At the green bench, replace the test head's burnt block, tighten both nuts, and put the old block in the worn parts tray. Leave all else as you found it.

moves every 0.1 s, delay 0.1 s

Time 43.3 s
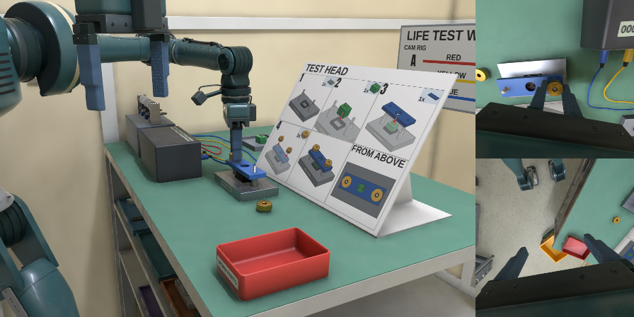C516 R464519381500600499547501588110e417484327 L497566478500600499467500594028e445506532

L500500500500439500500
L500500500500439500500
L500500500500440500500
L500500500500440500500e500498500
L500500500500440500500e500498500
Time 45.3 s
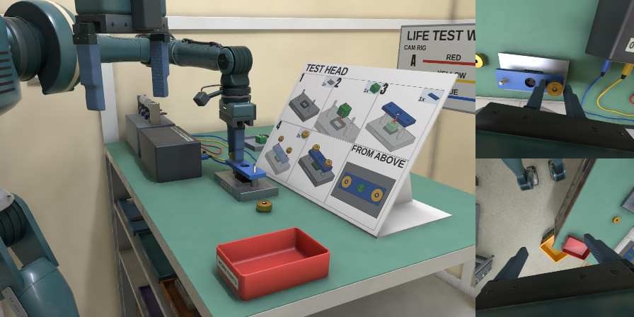C516 R464519381500600499547501588110e417484327 L497566478500600499492501600035e445507532

L500500500500560500500
L500500500501561500500
L500500500501561500500
L500500500500560500500
L500500500500560500500
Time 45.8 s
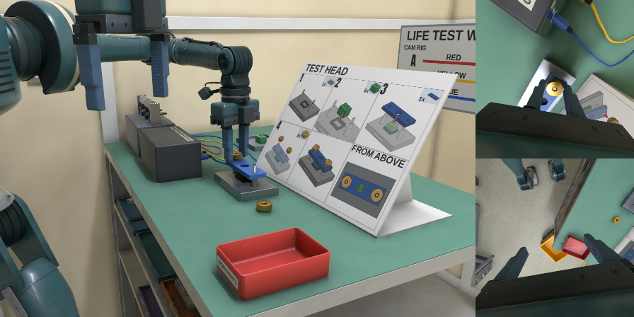C516 R464519381500600499547501588110e417484327 L497566479500600500591500541035e445506532

L500500500500560500500e500499500
L500500500500560500500e500498500
L500500500500560500500e500499500
L500500500500560500500
L500500500500561500500
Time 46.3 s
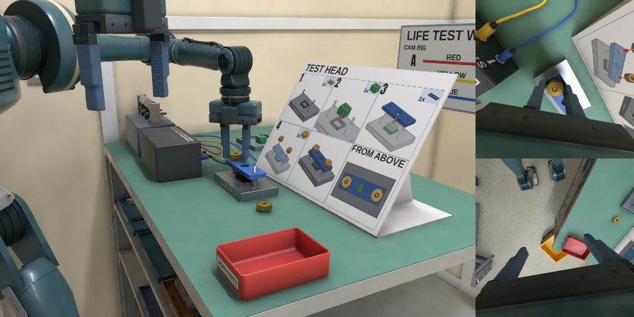C516 R464519381500600499547501588110e417483326 L498566479500600501577500437035e445506532

L500500500500561500500
L500500500500560500500
L500500500500560500500
L500500500500552500464
L500500500500511500500
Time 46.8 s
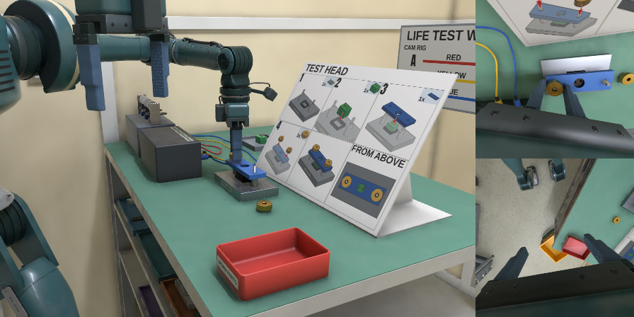C516 R464519381500600499547501588110e417483326 L498566479500600500490500401030e445506532

L500500500500466500500
L500500500500444500500e500500500
L500500500500440500500
L500500500500440500500
L500500500500439500500e500499501
